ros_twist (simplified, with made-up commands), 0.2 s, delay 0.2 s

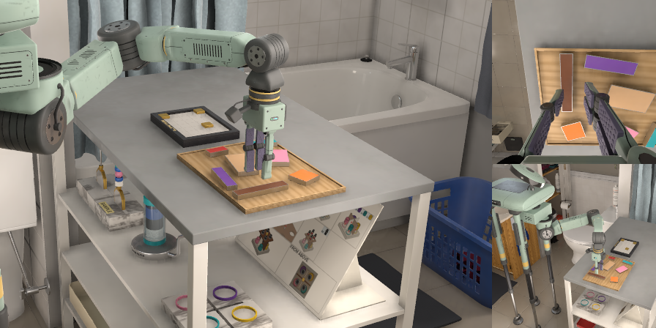R 685 -76 62, 0 0 -100, -3 100 0, 36. Base. Camera -120 -1435 745, 45 80 -39, 88 -48 4

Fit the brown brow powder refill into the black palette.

twist: {linear: {x: -0.012, y: -0.034, z: -0.028}, angular: {x: -0.01, y: -0.02, z: -0.02}}
gripper: {position: 0.036}
cmd_vel: {linear: {x: 0.000, y: 0.000}, angular: {z: 0.00}}
